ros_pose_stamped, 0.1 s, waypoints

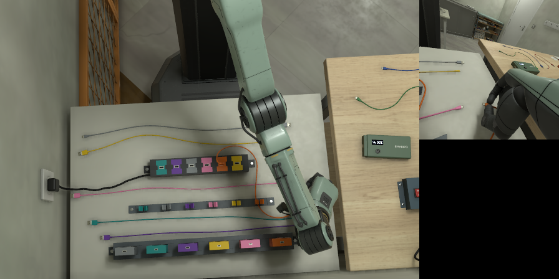R 510 238 886, -14 -16 -98, -74 67 0, 0, tips 23 43 128, 25 65 131, 8 53 80, -14 50 72. Base. Camera 619 -57 2269, -20 1 -98, 6 100 0
pose: {position: {x: 0.5097, y: 0.2382, z: 0.8856}, orientation: {x: 0.401, y: -0.910, z: 0.045, w: 0.099}}
gripper: {position: 0.0000}
thumb: {thumb_x: 0.0225, thumb_y: 0.0433, thumb_z: 0.1284}
index: {index_x: 0.0252, index_y: 0.0648, index_z: 0.1305}
middle: {middle_x: 0.0084, middle_y: 0.0533, middle_z: 0.0804}
ring: {ring_x: -0.0135, ring_y: 0.0497, ring_z: 0.0717}
base: {forward: 0.0000, left: 0.0000, turn_left: 0.000}

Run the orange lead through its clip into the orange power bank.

pose: {position: {x: 0.5095, y: 0.2375, z: 0.8932}, orientation: {x: 0.401, y: -0.909, z: 0.045, w: 0.102}}
gripper: {position: 0.0009}
thumb: {thumb_x: 0.0232, thumb_y: 0.0469, thumb_z: 0.1271}
index: {index_x: 0.0258, index_y: 0.0610, index_z: 0.1286}
middle: {middle_x: 0.0084, middle_y: 0.0533, middle_z: 0.0801}
ring: {ring_x: -0.0136, ring_y: 0.0497, ring_z: 0.0720}
base: {forward: 0.0005, left: 0.0000, turn_left: -0.001}
